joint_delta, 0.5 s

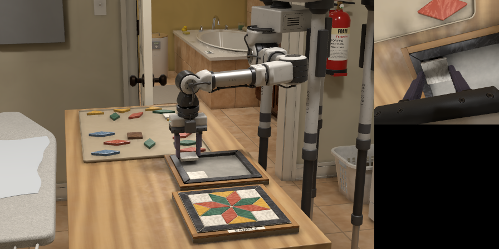R joints -78 93 92 88 86 88 93, 708 314 46, -1 -1 -100, -97 23 1, 53. Torso joints 645. Base. Camera 1436 1832 655, -41 -86 -29, -90 43 0

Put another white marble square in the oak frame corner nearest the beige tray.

R502494507502507493496494
